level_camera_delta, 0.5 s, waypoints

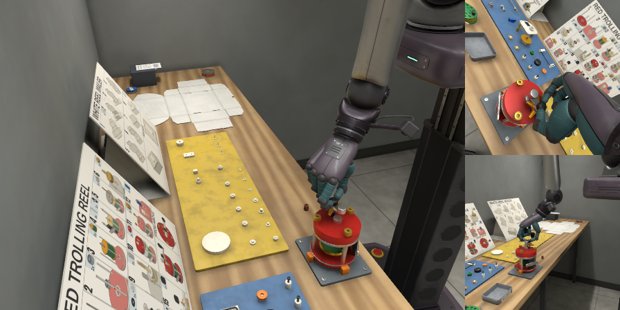R 190 485 584, 0 100 0, -70 0 -72, 5, tips 18 32 107, 18 60 108, 7 44 63, -10 41 57, -22 41 52. Base. Camera 614, -1 53 85, 100 3 0

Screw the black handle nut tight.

R501501501500542500495t502522486i505477483m500500499r499501499l500500499 B500500500
